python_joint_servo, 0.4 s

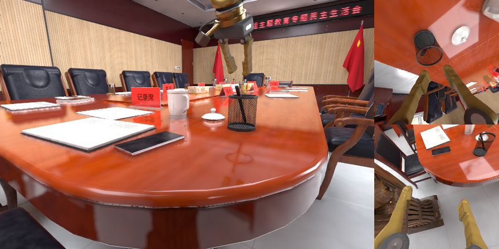R joints 120 59 86 124 132 55 4, 359 -91 219, 5 73 -68, 85 -39 -35, 100. L joints 138 -3 -1 68 7 -36 -23, 680 217 173, 54 -3 -84, 30 94 16, 32. Torso joints 225. Camera 164 51 141, 82 53 -23, 54 -84 -1
right.servo_j([2.100, 1.031, 1.492, 2.163, 2.299, 0.952, 0.074])
right.gripper.move(0.100)
left.servo_j([2.409, -0.050, -0.026, 1.192, 0.116, -0.625, -0.401])
left.gripper.move(0.032)
torso.move(0.225)

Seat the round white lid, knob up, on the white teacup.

left.servo_j([2.374, -0.012, 0.020, 1.103, -0.101, -0.681, -0.837])
left.gripper.move(0.048)
